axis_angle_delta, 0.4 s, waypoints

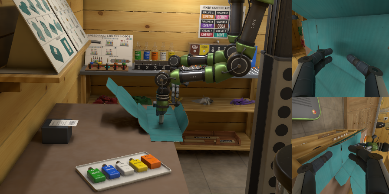R 367 -206 866, 6 82 -57, -3 57 82, 40, tips 0 -29 145, 12 28 147, -12 28 147. L 465 34 830, 0 -61 -80, 1 80 -61, 35, tips 0 24 144, 12 -28 147, -12 -28 147. Base. Camera 629 1788 1422, -5 -96 -27, -100 4 3

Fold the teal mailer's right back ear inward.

right position: 10.9 -0.5 -0.1; rotation: 0.24 -0.92 0.30 14.1; gripper: 4.0; thumb: 0.0 -0.1 0.1; index: 0.0 0.0 0.0; middle: 0.0 0.0 0.0
left position: -0.3 0.0 -1.3; rotation: -0.75 0.63 -0.18 0.7; gripper: 7.3; thumb: 0.0 3.8 0.1; index: 0.0 0.0 0.0; middle: 0.0 0.0 0.0
base: 0.0 0.0 0.0
